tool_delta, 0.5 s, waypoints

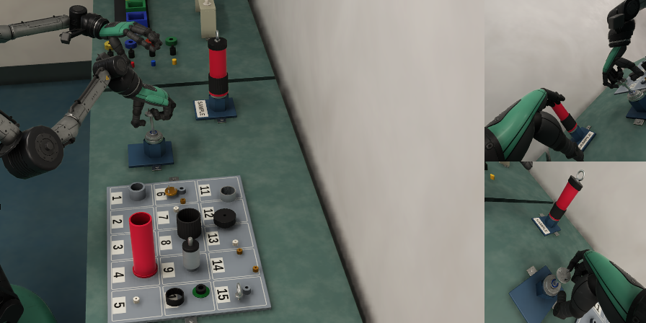R -227 1093 1721, 0 100 0, 87 0 49, 26, tips 17 18 107, 16 75 108, 6 43 74, -10 40 66, -22 40 59. L -278 1030 1956, 64 70 -32, -63 71 31, 96, tips 15 12 123, 21 -106 124, 4 -106 125, -12 -107 122, -28 -104 102. Base. Camera 1184, 0 58 82, 100 0 0

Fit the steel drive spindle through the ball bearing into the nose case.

R514501446501500502501t500500500i500500500m500500499r500500500l501500500 L500500500500500500500 B500500500
